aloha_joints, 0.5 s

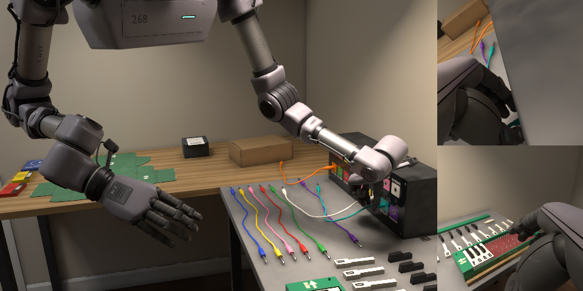R joints -43 5 135 51 -46 -11, 257 -130 252, 10 66 -75, 97 8 21, 96, tips 15 -12 123, 26 105 124, 5 106 125, -16 106 122, -40 102 103. L joints 5 18 62 -3 -98 152, 285 509 70, 3 8 -100, 92 -40 0, 21, tips 15 -29 124, 22 -65 125, 5 -65 125, -11 -40 66, -27 -37 59. Torso joints 685. Base. Camera 850 -472 596, -76 58 -29, 62 78 -6
[0.084, 0.309, 1.078, -0.061, -1.711, 2.657, 0.21, 0.015, -0.029, 0.124, 0.022, -0.065, 0.125, 0.005, -0.065, 0.125, -0.011, -0.040, 0.066, -0.027, -0.037, 0.059, -0.759, 0.089, 2.349, 0.896, -0.803, -0.198, 1.00, 0.015, -0.012, 0.123, 0.026, 0.105, 0.124, 0.005, 0.106, 0.125, -0.016, 0.106, 0.122, -0.040, 0.102, 0.103, 0.685, 0.000, 0.000, 0.000]

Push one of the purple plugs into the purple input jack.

[0.062, 0.311, 1.131, -0.057, -1.743, 2.657, 0.24, 0.015, -0.028, 0.124, 0.023, -0.066, 0.125, 0.005, -0.066, 0.125, -0.012, -0.040, 0.066, -0.027, -0.038, 0.059, -0.760, 0.089, 2.349, 0.897, -0.802, -0.198, 1.00, 0.015, -0.012, 0.123, 0.026, 0.105, 0.124, 0.005, 0.106, 0.125, -0.016, 0.106, 0.122, -0.040, 0.102, 0.103, 0.685, 0.000, 0.000, 0.000]
